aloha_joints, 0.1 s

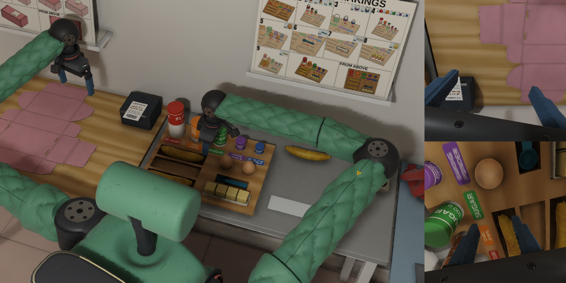R joints 106 16 -95 112 102 -76 -7, 595 172 96, 2 13 -99, -98 -20 -4, 50. L joints 83 95 -53 118 105 -115 27, 481 616 244, 0 0 -100, 0 100 0, 110. Torso joints 461. Camera -393 -442 1359, 58 35 -73, 52 -85 1
[1.442, 1.650, -0.925, 2.065, 1.834, -2.015, 0.477, 1.00, 1.844, 0.286, -1.659, 1.946, 1.778, -1.331, -0.130, 0.46, 0.461]

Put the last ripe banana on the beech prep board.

[1.442, 1.652, -0.926, 2.064, 1.834, -2.014, 0.474, 1.00, 1.835, 0.393, -1.646, 1.977, 1.770, -1.310, -0.191, 0.46, 0.461]
